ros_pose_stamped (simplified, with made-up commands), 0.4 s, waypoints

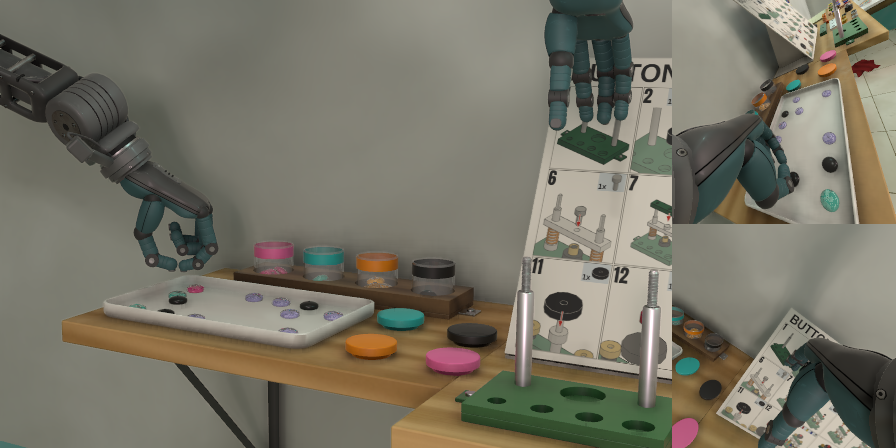R 330 -415 250, 0 0 -100, 100 0 0, 96, tips 15 -12 123, 21 106 124, 4 106 125, -13 107 122. L 325 61 42, 0 0 -100, -56 83 0, 0, tips 18 -37 106, 19 -53 108, 7 -43 74, -10 -40 66. Camera -616 -686 312, 86 48 -17, 49 -87 0
right_pose: {position: {x: 0.3304, y: -0.4149, z: 0.2504}, orientation: {x: 0.707, y: 0.707, z: 0.000, w: 0.000}}
right_gripper: {position: 0.0960}
right_thumb: {thumb_x: 0.0149, thumb_y: -0.0120, thumb_z: 0.1231}
right_index: {index_x: 0.0211, index_y: 0.1056, index_z: 0.1242}
right_middle: {middle_x: 0.0039, middle_y: 0.1063, middle_z: 0.1253}
right_ring: {ring_x: -0.0126, ring_y: 0.1067, ring_z: 0.1216}
left_pose: {position: {x: 0.3251, y: 0.0607, z: 0.0423}, orientation: {x: 0.293, y: -0.956, z: 0.001, w: 0.000}}
left_gripper: {position: 0.0000}
left_thumb: {thumb_x: 0.0175, thumb_y: -0.0371, thumb_z: 0.1063}
left_index: {index_x: 0.0192, index_y: -0.0530, index_z: 0.1079}
left_middle: {middle_x: 0.0066, middle_y: -0.0435, middle_z: 0.0743}
left_ring: {ring_x: -0.0101, ring_y: -0.0404, ring_z: 0.0657}

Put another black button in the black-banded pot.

right_pose: {position: {x: 0.3303, y: -0.4149, z: 0.2504}, orientation: {x: 0.707, y: 0.707, z: 0.000, w: 0.000}}
left_pose: {position: {x: 0.3262, y: 0.0648, z: 0.0372}, orientation: {x: 0.318, y: -0.948, z: 0.001, w: 0.000}}
left_gripper: {position: 0.0198}
left_thumb: {thumb_x: 0.0165, thumb_y: -0.0227, thumb_z: 0.1075}
left_index: {index_x: 0.0164, index_y: -0.0720, index_z: 0.1079}
left_middle: {middle_x: 0.0066, middle_y: -0.0436, middle_z: 0.0745}
left_ring: {ring_x: -0.0102, ring_y: -0.0404, ring_z: 0.0659}
